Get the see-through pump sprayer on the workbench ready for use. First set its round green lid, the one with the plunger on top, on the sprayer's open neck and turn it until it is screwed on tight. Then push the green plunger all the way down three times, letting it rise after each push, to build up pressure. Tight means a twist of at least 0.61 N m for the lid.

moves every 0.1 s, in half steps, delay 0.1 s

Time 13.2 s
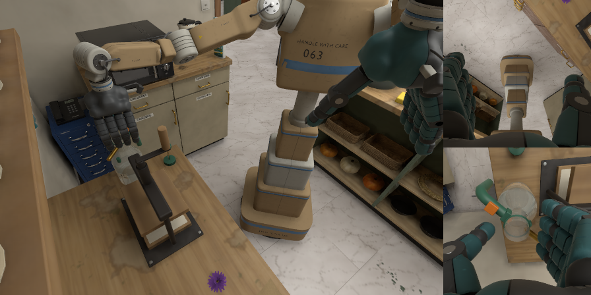C546 R414633405497600498549500413075t500448680i543549684m514549684r486549684l457549684e469585470 L573570339501600502402500520156t500597680i543407683m514407683r486407683l457407683e618522408

R529460518502482500500
R543468522502474498500
R552480528503468496500
R556492529505466497500
R558502527505464497500
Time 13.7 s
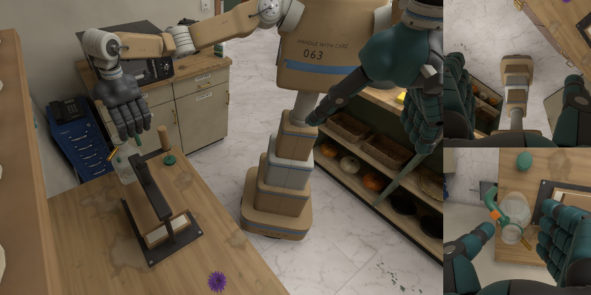C546 R424626409497600500568502427075t500448680i543549684m514549684r486549684l457549684e466584478 L573570340501600502402500520156t500597680i543407683m514407683r486407683l457407683e618522408

R559510523503464496500
R559520523503464496500
R557528523503464496500
R553536520503464496500
R549544519501464496500
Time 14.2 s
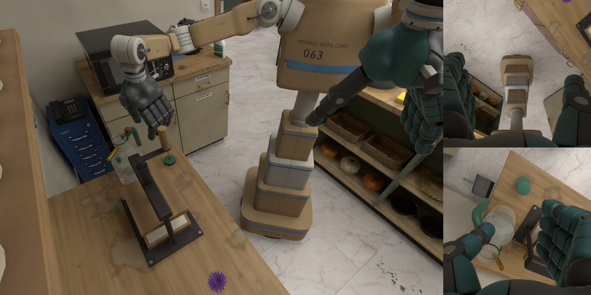C546 R439632415497600503589504455075t500448680i543549684m514549684r486549684l457549684e465587490 L573570340501600502402500520156t500597680i543407683m514407683r486407683l457407683e618522408

R545552520499466496500
R538556523499466496500
R528560525499466496500
R515560527496468497500
R505556527496470497500
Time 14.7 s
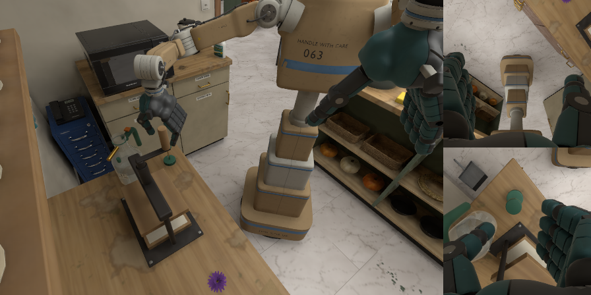C546 R448649420499600502599501487075t500448680i543549684m514549684r486549684l457549684e466594499 L573570340501600502402500520156t500597680i543407683m514407683r486407683l457407683e618522408

R498546524496476497500
R495532517496484497500
R495520513498490500500
hold
hold
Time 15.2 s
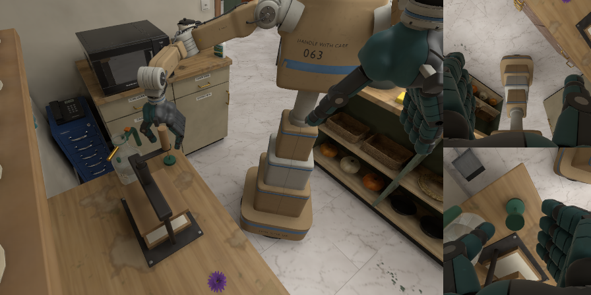C546 R447660425500600500600500504075t500448680i543549684m514549684r486549684l457549684e467597506 L573570340501600502402500520156t500597680i543407683m514407683r486407683l457407683e618522408

R504494503
hold
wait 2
R503494505 L510500512
R505492505
hold
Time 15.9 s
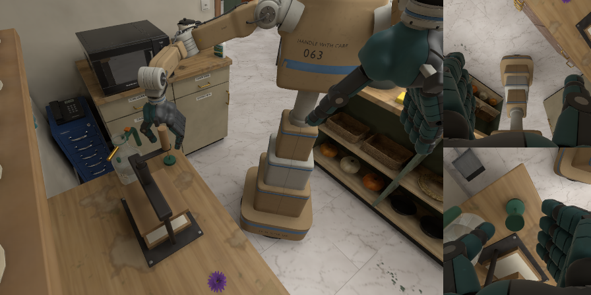C546 R447659425500600500600500504075t500448680i543549684m514549684r486549684l457549684e467596506 L573570340501600502402500520156t500597680i543407683m514407683r486407683l457407683e618523407

hold
R501494504
hold
R501498504
R502512502
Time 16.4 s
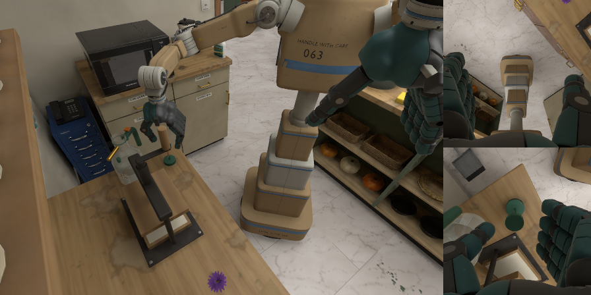C546 R447659425500600500600500504075t500448680i543549684m514549684r486549684l457549684e467596507 L573570339501600502402500520156t500597680i543407683m514407683r486407683l457407683e618525406

R500530500
R498556500
R498578502
R500586502
R502580502
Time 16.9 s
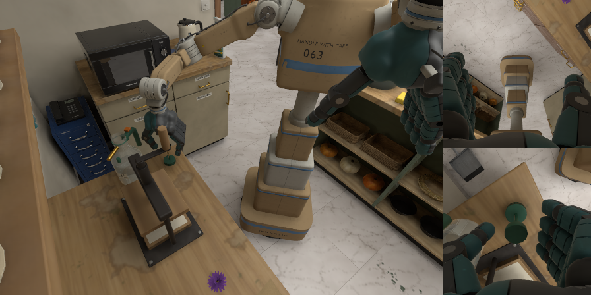C546 R446672424501600500600499504075t500448680i543549684m514549684r486549684l457549684e471605505 L573570339501600502402500520156t500597680i543407683m514407683r486407683l457407683e618525406

R504560503
R504542503
R504524503
R502510502 L512502514
R502502502
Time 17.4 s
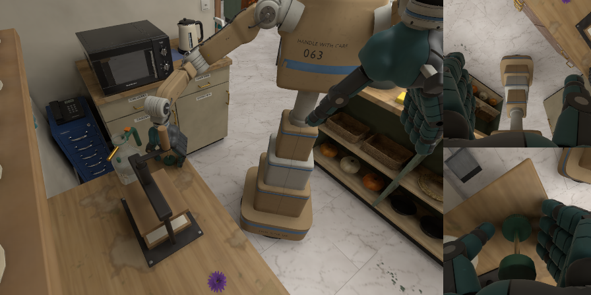C546 R446688424500600500600500504075t500448680i543549684m514549684r486549684l457549684e477615503 L573570339501600502402500520156t500597680i543407683m514407683r486407683l457407683e618525406

hold
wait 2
Rt500506500i500494500m500494500r500494500l500494500
R504494503t500511500i500489500m500489500r500489500l500489500
Rt500512500i500488500m500488500r500488500l500488500
Rt500512500i500488500m500488500r500488500l500488500
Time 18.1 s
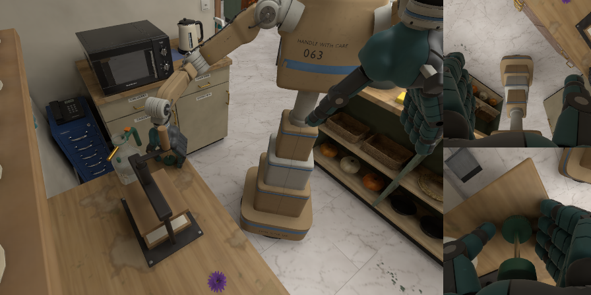C546 R446689424500600500600500504068t500451680i543544684m514544684r486544684l457544684e478616503 L573570339501600502402500520156t500597680i543407683m514407683r486407683l457407683e618526406

Rt500512500i500489500m500489500r500489500l500489500
Rt500506500i500494500m500494500r500494500l500494500
Rt500501500i500499500m500499500r500499500l500499500
Rt500505499i500498499m500498499r500499499l500498499
Rt500511497i500496498m500496498r500496498l500496498
Rt500515496i500494498m500494498r500495498l500494498
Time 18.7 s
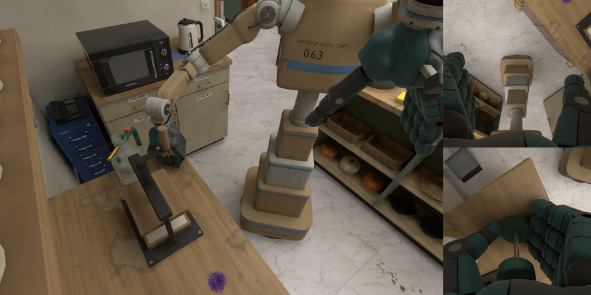C546 R446689424500600500600500504048t500460681i543534684m514534684r486534684l457534684e478616503 L573570339501600502402500520156t500597680i543407683m514407683r486407683l457407683e618526406

hold
R502494502i500494499m500494499r500494499l500494499
hold
hold
hold
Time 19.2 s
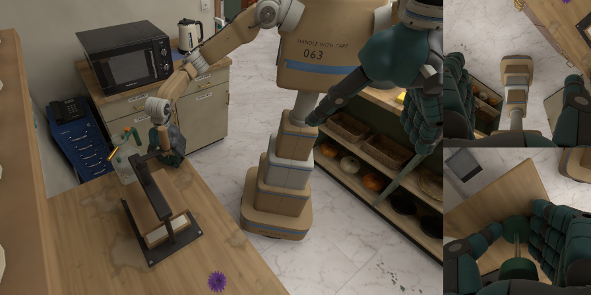C546 R446689424500600500600500504045t500462680i543533683m514533683r486533683l457533683e478616503 L573570339501600502402500520156t500597680i543407683m514407683r486407683l457407683e618526406

hold
R504486503
R504474503500498500500
R508458503500492500500
R513446506502488500500 Le498502502
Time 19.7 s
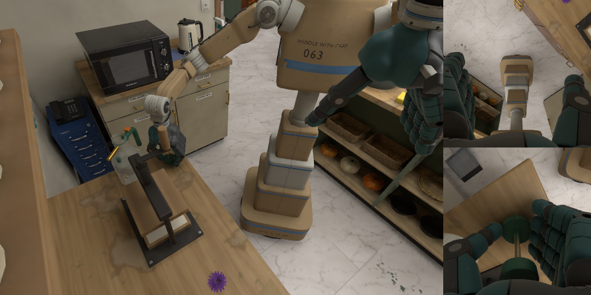C546 R446686424500600500600500505045t500462680i543533684m514533684r486533684l457533684e477615503 L573570339501600502402500520156t500597680i543407683m514407683r486407683l457407683e618526405

R517438507502480498500
R519436508504474499500 L512500514
R520438504504468499500
R516440499504466499500
R507440497504466499500 Le498506502
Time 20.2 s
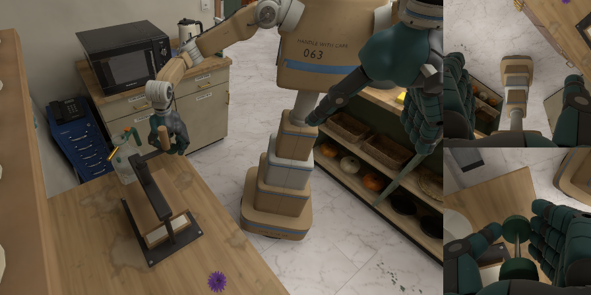C546 R451670425500600503596499529045t500462680i543533684m514533684r486533684l457533684e472607505 L573570339501600502402500520156t500597680i543407683m514407683r486407683l457407683e618526406

R499440494504466499500
R492440490502466498500
R488440488502464498500
R482440487502464500500
R479438484500464500500
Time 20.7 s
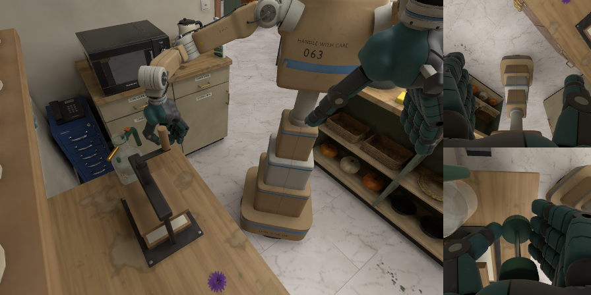C546 R448654422499600506580497560045t500462680i543533684m514533684r486533684l457533684e468599501 L573570339501600502402500520156t500597680i543407683m514407683r486407683l457407683e618526405

R475438483500464500500
R472438485500464500500
R472440485498464500500
R470442484498464500500
R470446484498464500500
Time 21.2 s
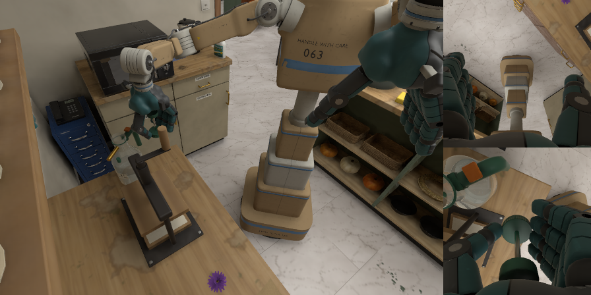C546 R440639417498600505555497584045t500462680i543533684m514533684r486533684l457533684e466591493 L573570339501600502402500520156t500597680i543407683m514407683r486407683l457407683e618527405

R468448484498464502500
R466452488496466501500
R466456488496466501500
R466464488498464502500
R466472488498466500500 Le497502504
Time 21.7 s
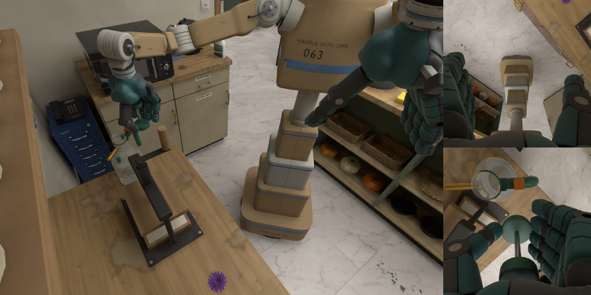C546 R430626412498600502523498597045t500462680i543533684m514533684r486533684l457533684e465585485 L573570339501600502402500520156t500597680i543407683m514407683r486407683l457407683e618527405

R468482488496466499500
R468492488496466499500
R468504488498466500500
R472510487500466500500
R477516490500468502500
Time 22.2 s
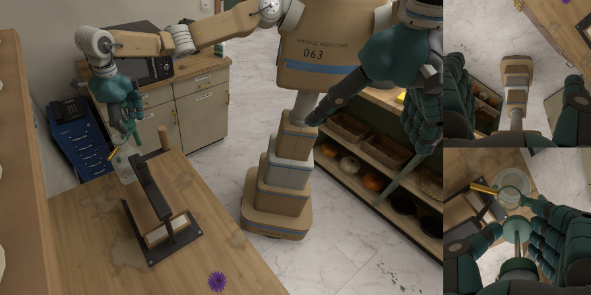C546 R419625408501600500489500599045t500462680i543533684m514533684r486533684l457533684e467582475 L573570339501600502402500520156t500597680i543407683m514407683r486407683l457407683e618526405

R483518493500472502500
R488514498500482502500
R496508499498490502500
R502502502498494502500
hold
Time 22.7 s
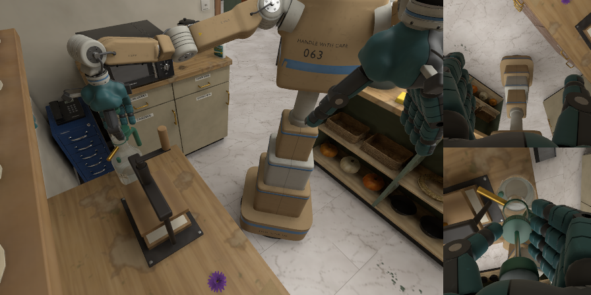C546 R415629405501600500470500595045t500462680i543533684m514533684r486533684l457533684e469581468 L573570339501600502402500520156t500597680i543407683m514407683r486407683l457407683e618526405

R505494505500502502500
Le495500505
Le495500505
Le498510500
Le499516496
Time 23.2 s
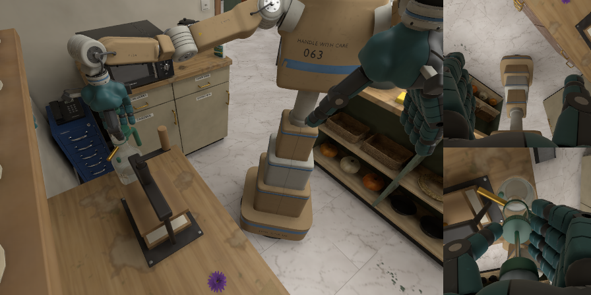C546 R415629405501600500470500595045t500462680i543533684m514533684r486533684l457533684e469581468 L573570339501600502402500520156t500597680i543407683m514407683r486407683l457407683e618524406

Le499516496
R508496503 Le499516496
Le499518496
Le499518496
Le499518496
Le501516496
Le501516496
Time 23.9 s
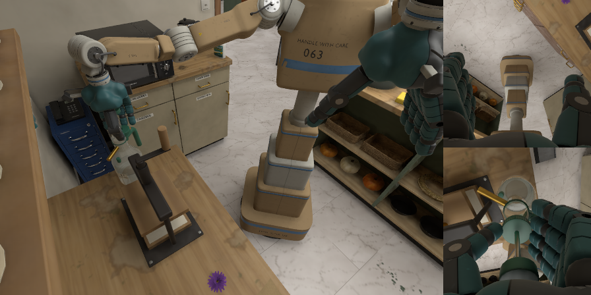C546 R415629405501600500470500595045t500462680i543533684m514533684r486533684l457533684e469581468 L573570339501600502402500520156t500597680i543407683m514407683r486407683l457407683e618524406

Le499516496
Le499518496
R507496505 L515502517
hold
hold
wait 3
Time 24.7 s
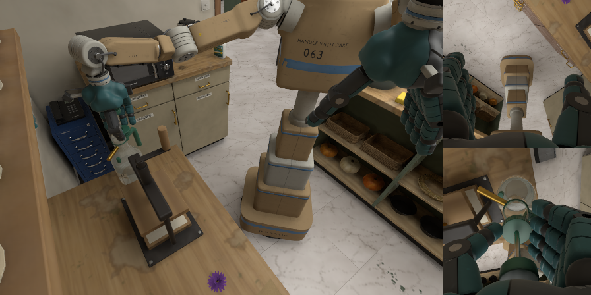C546 R415629405501600500470500595045t500462680i543533684m514533684r486533684l457533684e469581468 L573570339501600502402500520156t500597680i543407683m514407683r486407683l457407683e618524407

L513504517
L512510514500502502500
L508516512499508504500
L503526507499514506500
L499536504501518508500
L502556502504520509500
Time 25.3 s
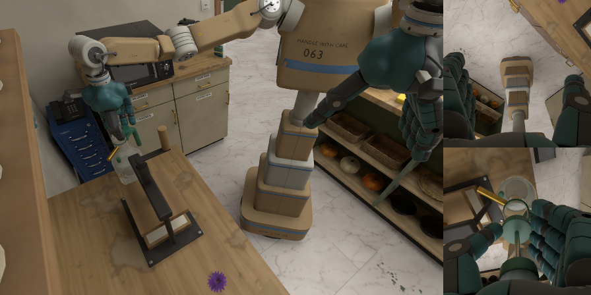C546 R415629405501600500470500595045t500462680i543533684m514533684r486533684l457533684e469581468 L571572338498600501404498526156t500597680i543407683m514407683r486407683l457407683e618522408

L498566498504524511500
L491568494501530514500e512602455
L485568495497534518500e519630451
L484580499496538520500
L484584501496540524500
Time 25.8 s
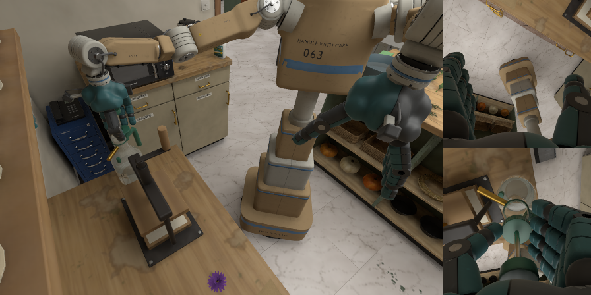C546 R415630405501600500470500595045t500462680i543533684m514533684r486533684l457533684e469582468 L567589333488599505414487550156t500597680i543407683m514407683r486407683l457407683e621543399

L483586505495542526500
L483592505493542527500
L480594507490542531500
L482594511488542532500
L483594513486542532500
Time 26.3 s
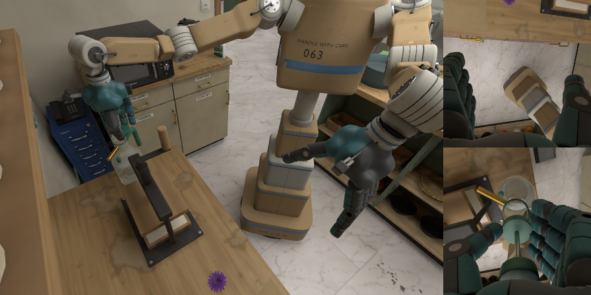C546 R415629405501600500470500595045t500462680i543533684m514533684r486533684l457533684e469582468 L559614331467594509446473580156t500597680i543407683m514407683r486407683l457407683e626568395

L485590516482540533500
L489584518479534535500
L495576515480526533500
L503564507480514533500
L512554500480504531500
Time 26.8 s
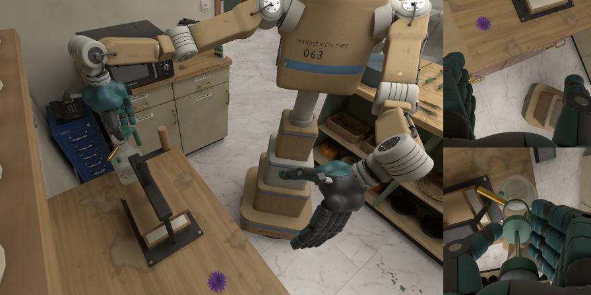C546 R415629405501600500470500595045t500462680i543533684m514533684r486533684l457533684e469582468 L554639334443582510486478597156t500597680i543407683m514407683r486407683l457407683e634596399

L523544496482496529500
L529534497485492528500
L536530501485490526500
L538524505483490523500
R505494505 L539518509484490519500
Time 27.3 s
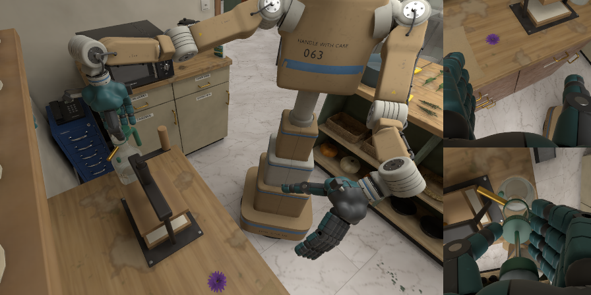C546 R415629405501600500470500595045t500462680i543533684m514533684r486533684l457533684e469582468 L559651332423564495487492599156t500597680i543407683m514407683r486407683l457407683e646620410

L541514512485488517500
L543512512487490518500
L542510514487490516500
L538504515488490512500
L536502517490492510500
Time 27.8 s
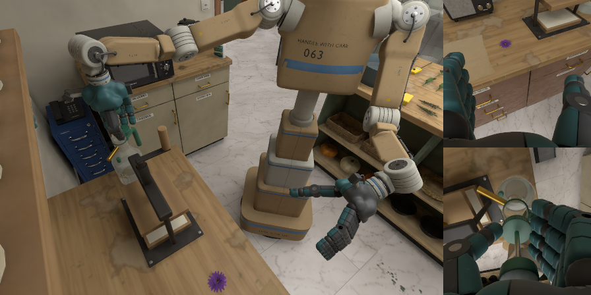C546 R415629405501600500470500595045t500462680i543533684m514533684r486533684l457533684e469581467 L570655334415549479478504597156t500597680i543407683m514407683r486407683l457407683e656635425

L532500516492494509500
L528500513493494507500
L524498513493496507500
L519498510495496505500
L513498506497498504500
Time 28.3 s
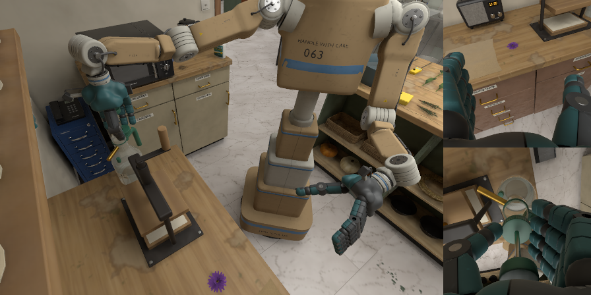C546 R415629405501600500470500595045t500462680i543533684m514533684r486533684l457533684e469581467 L578656337414540469471510595156t500597680i543407683m514407683r486407683l457407683e661642436

L507496505
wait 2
Rr500493498
hold
L504496503
L506494503
L506494503
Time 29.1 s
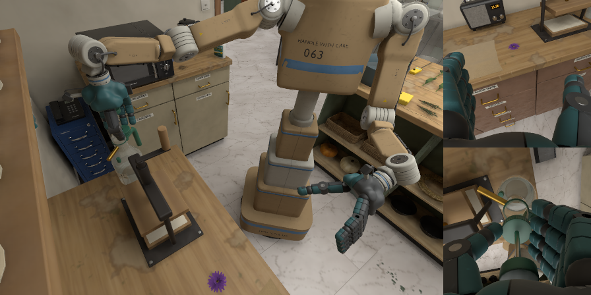C546 R415629405501600500470500595045t500462680i543533684m514533684r486533684l457533684e469581467 L579656338413538468470511595156t500597680i543407683m514407683r486407683l457407683e662643438

hold
hold
R498498502
R490500498
R487504495
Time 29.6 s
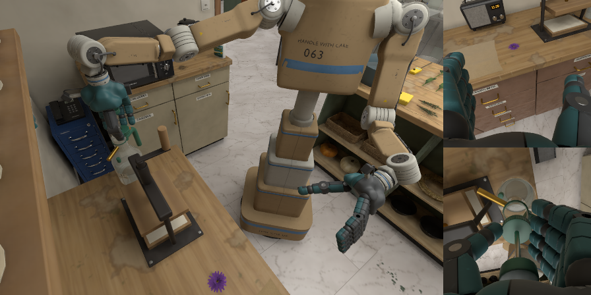C546 R414630405501600500470500595045t500462680i543533684m514533684r486533684l457533684e469581466 L580655338414538468470511595156t500597680i543407683m514407683r486407683l457407683e663643438

R487506494
R492506499
R500502502
hold
hold
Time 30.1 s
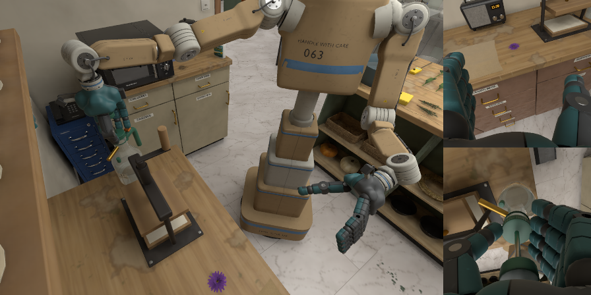C546 R410632403501600500470500595045t500462680i543533684m514533684r486533684l457533684e471577459 L580655338414538468470511595156t500597680i543407683m514407683r486407683l457407683e663643438

R507496507500500502500
hold
hold
R509498504 L504496503
R509502504
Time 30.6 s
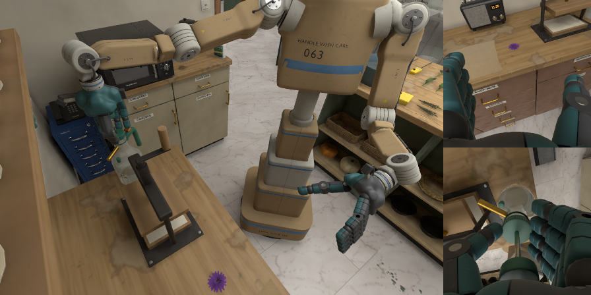C546 R410632403500600500470500595045t500462680i543533684m514533684r486533684l457533684e471577460 L580655338413538468470511595156t500597680i543407683m514407683r486407683l457407683e663643438

R509508506
R509512508
R509516506
R507508505
hold
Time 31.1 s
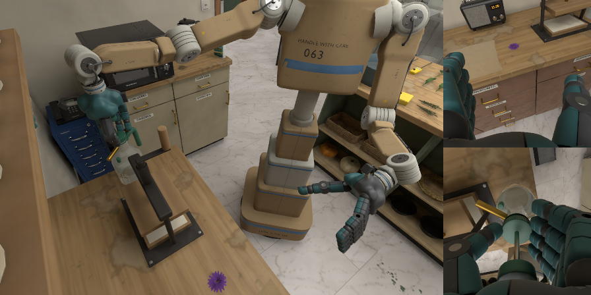C546 R410635403500600500470500595045t500462680i543533684m514533684r486533684l457533684e472579460 L580655338413538468470511595156t500597680i543407683m514407683r486407683l457407683e663643438

hold
hold
R507502505500524500500t500518496i500492498m500492498r500490497l500492498
R507504505500552500500t500519495i500491498m500491498l500491498 L502496502
R508504503498576502500t500520495
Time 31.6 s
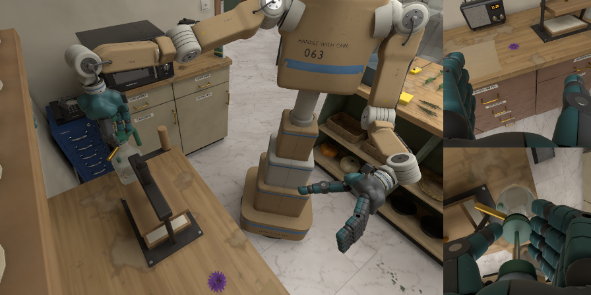C546 R410635403500600501482499598045t500462680i543533683m514533683r486533683l457533683e472579460 L580655338413538468470511595156t500597680i543407683m514407683r486407683l457407683e663643438

R508504503498594502500
R506504503500602500500
R506504501500606500500
R506504501500604502500
R504506503500604502500
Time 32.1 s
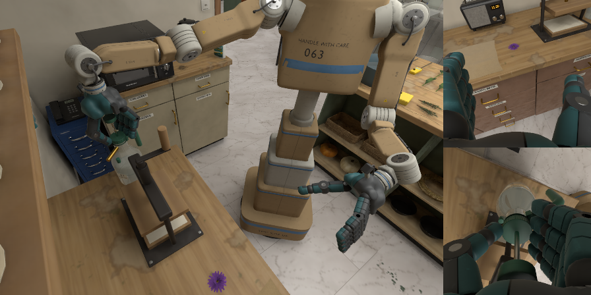C546 R411635404501600501566499575045t500462680i543533683m514533683r486533683l457533683e472578459 L580655338413538468470511595156t500597680i543407683m514407683r486407683l457407683e662643438

R504506503500604502500
R506506503500604502500
R504506503500604502500
R503506505500604502500
R503506505502604502500
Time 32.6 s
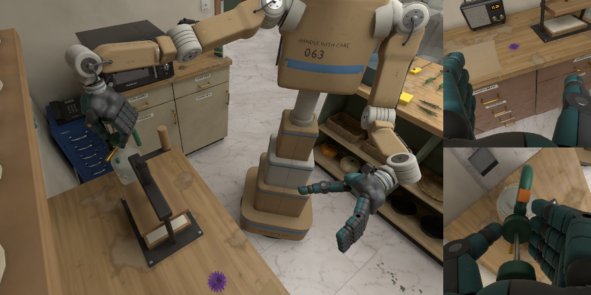C546 R411635403501600500599499486045t500462680i543533683m514533683r486533683l457533683e472578459 L580655338413538468470511595156t500597680i543407683m514407683r486407683l457407683e662643438

R503506505502604502500
R505506505502606500500
R505506507502604500500
R505506507502604502500
R505506507502604502500
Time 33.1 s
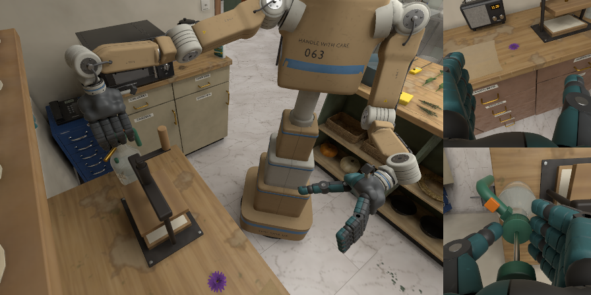C546 R410635403500600500543499409045t500462680i543533683m514533683r486533683l457533683e472578459 L580655338413538468470511595156t500597680i543407683m514407683r486407683l457407683e662643438

R504506509502606500500
R504508509500602500500
R507506507500584500500
R504506509500562498500
R504506509500534498500
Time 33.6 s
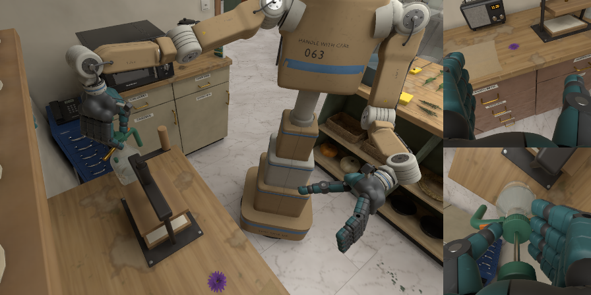C546 R410636403500600499457499410045t500462680i543533683m514533683r486533683l457533683e472579460 L580655338413538468470511595156t500597680i543407683m514407683r486407683l457407683e662643438

R506506509502512500500
hold
hold
R505504507t500515497i500493499m500493499r500492498l500493499
R505502507t500505499i500498499m500498499r500497499l500498499
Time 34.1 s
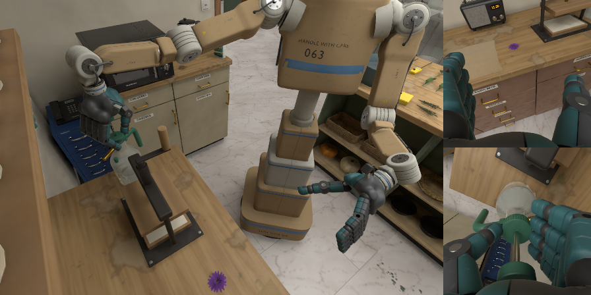C546 R410636403500600500448500414045t500462680i543533683m514533683r486533683l457533683e472579459 L580655338413538468470511595156t500597680i543407683m514407683r486407683l457407683e662643438

R505498505t500499500i500501500m500501500r500501500l500501500
R507494507500498500500t500499500i500502500m500501500r500502500l500501500
R510492512500486500500t500498500i500502500m500502500r500502500l500502500
R513488519500466500500t500498500i500503500m500503500r500503500l500503500
R511490516500438500500t500495500i500507500m500507500r500508500l500507500
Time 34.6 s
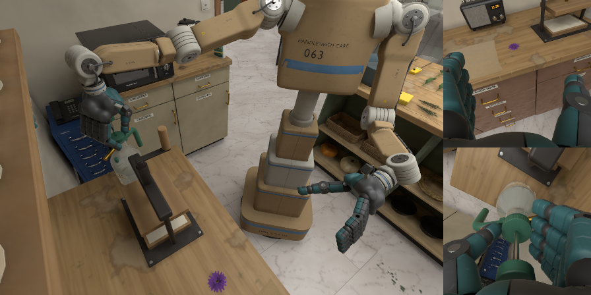C546 R411635403500600500455500410049t500460680i543535683m514535683r486535683l457535683e472579460 L579655338413538468470511595156t500597680i543407683m514407683r486407683l457407683e662643438

R508492512498414500500t500494500i500507500m500507500l500507500
R509494506498402500500t500496500m500507500
R507494505500402500500
R508494503500402500500m500501500
R508496503500402500500t500499501
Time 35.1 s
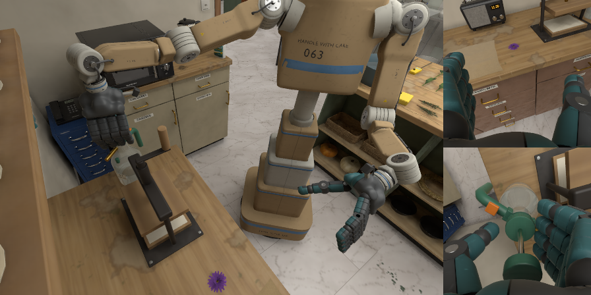C546 R411634404500600500538500407061t500455680i543542683m514542683r486542683l457542683e471581463 L580655338413538468470511595156t500597680i543407683m514407683r486407683l457407683e663643438

R505496505500402500500
R505496505500406500500
R507504505500430500500
R507512505500456500500
R507510505498478502500
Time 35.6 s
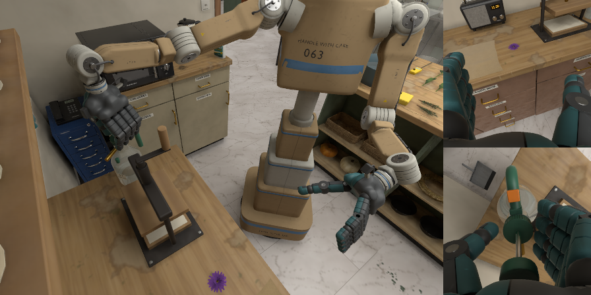C546 R411636404501600501593500463062t500454681i543542683m514542683r486542683l457542683e471580462 L580655338413538468470511595156t500597680i543407683m514407683r486407683l457407683e663643438

hold
R505494507500502500500
R505494505
hold
hold
